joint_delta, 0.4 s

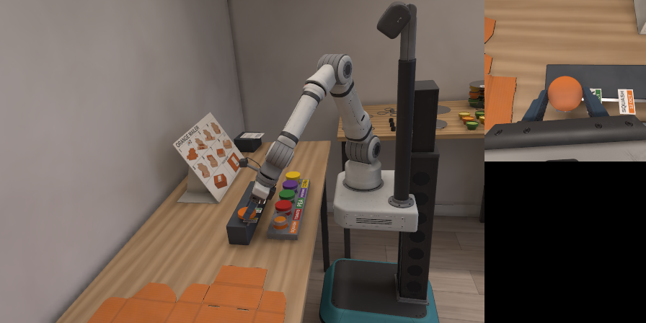R joints -63 23 103 -41 42 84, 413 469 110, 53 7 -85, 12 -99 0, 59. Torso joints 413. Base. Camera 47 1439 730, 32 -86 -39, -95 -29 -13

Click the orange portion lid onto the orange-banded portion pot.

R414438612469538664497 B500500500
